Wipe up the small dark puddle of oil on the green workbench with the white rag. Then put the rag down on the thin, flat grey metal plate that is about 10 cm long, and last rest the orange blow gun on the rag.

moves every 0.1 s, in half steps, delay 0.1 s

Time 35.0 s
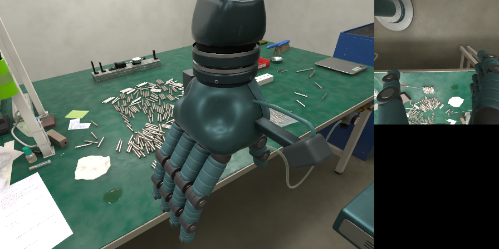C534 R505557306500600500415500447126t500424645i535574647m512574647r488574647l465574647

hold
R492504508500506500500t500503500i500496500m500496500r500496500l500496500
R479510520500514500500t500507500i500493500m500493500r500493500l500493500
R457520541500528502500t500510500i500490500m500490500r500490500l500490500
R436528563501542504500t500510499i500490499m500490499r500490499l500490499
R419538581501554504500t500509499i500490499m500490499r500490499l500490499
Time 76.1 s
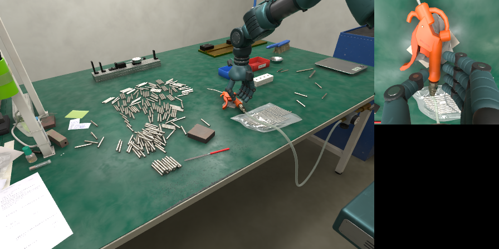C534 R547614475500600500595500533025t500477644i535519646m512519647r488521647l465518647

R497416520t500493500r500506500
R496410524
R496416524
R497432520
R499454514
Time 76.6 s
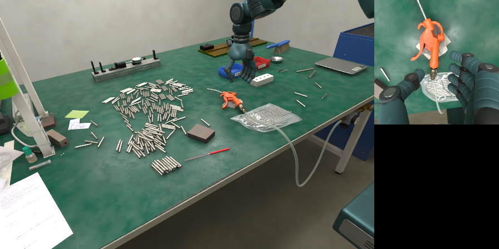C534 R546593480500600500595500533041t500469644i535529646m512529647r488529647l465529647

R499478506
R500490502
hold
hold
hold
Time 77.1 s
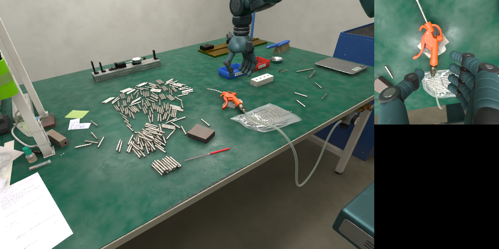C534 R546590481500600500595500533042t500469644i535529646m512529647r488529647l465529647

hold
hold
hold
hold
hold
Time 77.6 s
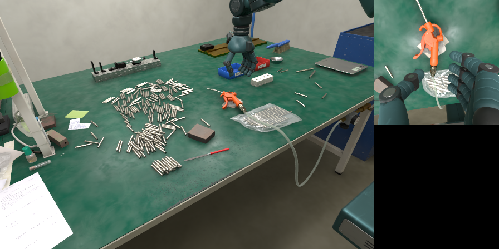C534 R546590481500600500595500533042t500469644i535529646m512529647r488529647l465529647

hold
hold
hold
hold
hold
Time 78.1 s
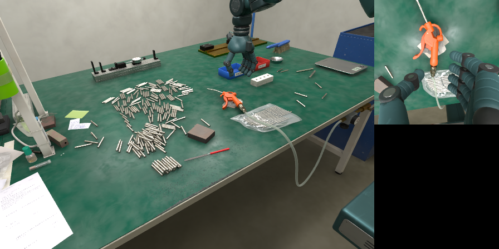C534 R546590481500600500595500533042t500469644i535529646m512529647r488529647l465529647

hold
hold
hold
hold
hold
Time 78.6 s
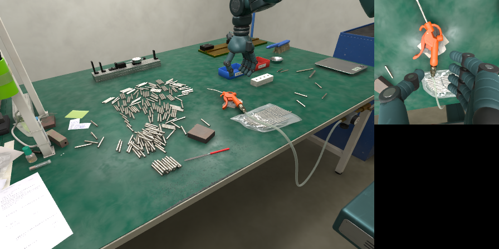C534 R546590481500600500595500533042t500469644i535529646m512529647r488529647l465529647

done
